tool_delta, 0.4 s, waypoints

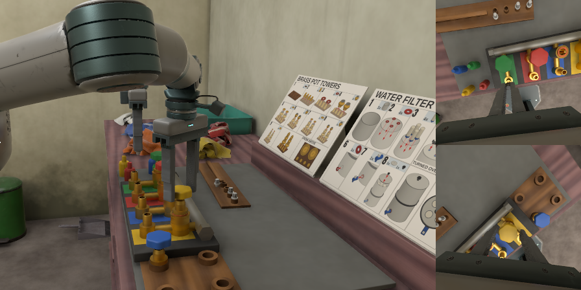R -71 320 826, 0 100 0, -57 0 -82, 64. L -218 293 1100, 0 100 1, 24 1 -97, 13. Base. Camera 1277, 1 25 97, 100 -4 0

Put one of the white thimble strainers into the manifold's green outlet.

R500499500500499376500 L488500544500499500495 B500500500
